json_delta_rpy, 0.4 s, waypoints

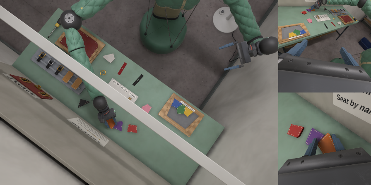R 1056 -339 23, 68 35 -65, 45 -89 -1, 49. L 588 263 295, 26 -80 -54, -93 -35 7, 110. Base. Camera 908 -179 1259, -8 0 -100, -12 99 1

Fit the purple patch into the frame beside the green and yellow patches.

{"right": {"position": {"x": 0.0, "y": 0.0, "z": 10.0}, "rotation": {"roll": -0.6, "pitch": 0.4, "yaw": 0.3}}, "left": {"position": {"x": 0.6, "y": -0.6, "z": -0.1}}, "base": {"forward": -0.3, "left": 0.1, "turn_left": 0.0}}
